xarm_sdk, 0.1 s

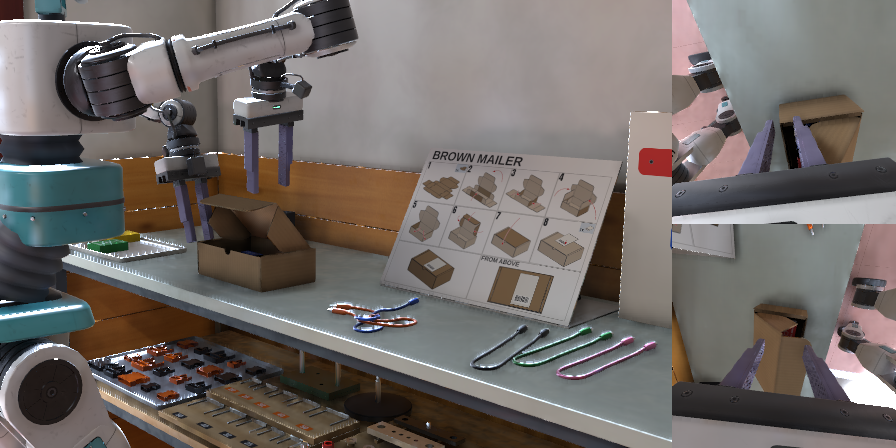R 451 -81 207, 12 16 -98, -99 5 -11, 63. L 426 116 81, 0 -26 -96, 100 -3 1, 31. Base. Camera -577 -1350 393, 68 72 -16, 72 -69 0
right.set_servo_cartesian([451.5, -81.2, 206.8, -173.6, 9.8, -91.7])
right.set_gripper_position(418)
left.set_servo_cartesian([425.9, 115.5, 81.4, 179.4, 15.3, 88.4])
left.set_gripper_position(208)
base.move(0.0, 0.0, 0.0)

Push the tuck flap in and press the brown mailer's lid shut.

right.set_servo_cartesian([453.3, -37.3, 196.8, -174.4, 9.7, -91.9])
left.set_servo_cartesian([425.8, 118.3, 75.5, 179.9, 14.9, 88.6])
left.set_gripper_position(211)
